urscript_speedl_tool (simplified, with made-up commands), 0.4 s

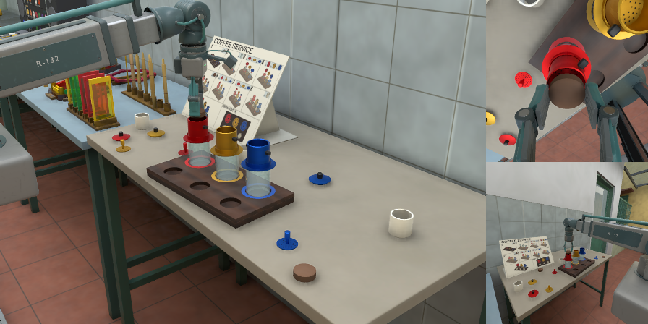R -124 411 1268, 0 100 0, -10 0 -99, 41. Base. Camera 585, -1 41 91, 100 2 0

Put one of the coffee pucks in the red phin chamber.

speedl(in_tool([0.000, 0.000, 0.025, 0.00, 0.00, 0.00]), a=5)
rq_move(120)
set_base([0.000, 0.000, 0.000])
